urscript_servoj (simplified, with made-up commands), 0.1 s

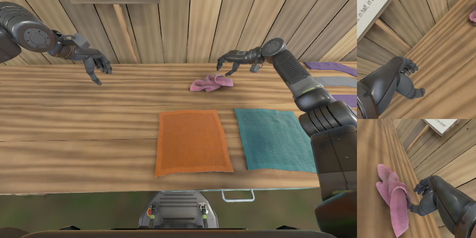R joints 81 37 -57 55 102 -55 -54, 716 -240 880, 30 19 -94, 54 78 32, 38, tips 15 21 124, 21 73 126, 4 73 125, -13 74 121, -28 76 109. L joints 129 62 -112 102 86 -59 33, 559 301 961, 0 0 -100, -99 17 0, 57, tips 15 -11 124, 21 -83 125, 4 -83 125, -12 -83 121, -28 -85 109. Torso joints 191. Base. Head 0 47. Camera 147 0 1262, 56 0 -83, 0 -100 0
right: servoj([1.4128, 0.6524, -0.9914, 0.9628, 1.7869, -0.9567, -0.9476])
right: rq_move(155)
right: set_thumb([0.015, 0.021, 0.124])
right: set_index([0.021, 0.073, 0.126])
right: set_middle([0.004, 0.073, 0.125])
right: set_ring([-0.013, 0.074, 0.121])
right: set_little([-0.028, 0.076, 0.109])
left: servoj([2.2498, 1.0792, -1.9610, 1.7781, 1.4928, -1.0331, 0.5704])
left: rq_move(103)
left: set_thumb([0.015, -0.011, 0.124])
left: set_index([0.021, -0.083, 0.125])
left: set_middle([0.004, -0.083, 0.125])
left: set_ring([-0.012, -0.083, 0.121])
left: set_little([-0.028, -0.085, 0.109])
set_torso([0.191])
set_base([0.000, 0.000, 0.0000])
set_head([-0.0013, 0.8218])

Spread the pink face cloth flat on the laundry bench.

right: servoj([1.3759, 0.6277, -0.9728, 0.9342, 1.7983, -0.9276, -0.9903])
right: rq_move(156)
right: set_thumb([0.015, 0.021, 0.125])
right: set_middle([0.004, 0.074, 0.125])
right: set_ring([-0.013, 0.073, 0.121])
left: rq_move(101)
left: set_thumb([0.015, -0.010, 0.124])
left: set_index([0.021, -0.084, 0.125])
left: set_middle([0.004, -0.084, 0.126])
set_base([0.000, 0.000, 0.0002])
set_head([0.0006, 0.8214])
